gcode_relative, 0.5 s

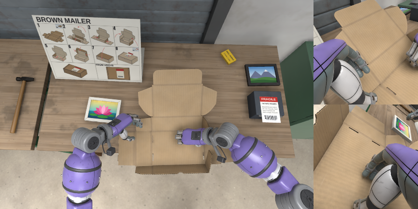R 555 -1 868, 0 -2 -100, 15 99 -2, 48, tips 15 14 125, 21 77 125, 4 79 125, -13 80 121. L 589 220 961, -17 -41 -90, -90 44 -3, 40, tips 15 -19 124, 21 -74 126, 4 -74 125, -13 -75 121. Base. Camera 444 139 1784, 30 0 -95, -1 -100 0

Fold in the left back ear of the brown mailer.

T1 G91 G1 X0.0 Y0.0 Z0.0 A0.0 B0.0 C0.0 S55.5
T1 M100 (index) 0.0 3.5 0.0
T1 M100 (middle) 0.1 0.3 1.1
T2 G91 G1 X44.2 Y34.6 Z-37.4 A-16.4 B8.3 C19.5 S40.3
